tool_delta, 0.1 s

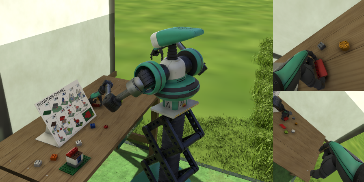R 188 705 2105, 0 100 0, -93 0 37, 49, tips 15 3 124, 15 91 125, 7 44 74, -10 40 66, -22 39 59. L -290 1004 1836, 0 100 0, 98 0 -22, 39, tips 15 -9 118, 15 -83 118, 6 -44 71, -10 -40 63, -21 -39 57. Base. Camera 1798, 1 43 90, 100 -3 0

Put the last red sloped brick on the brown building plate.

R500500500500500500501t500500500i500500500m500500500r500500500l500500500 L500500494500500500485t501488498i501511497m500500498r500500498l501499497 B500500500
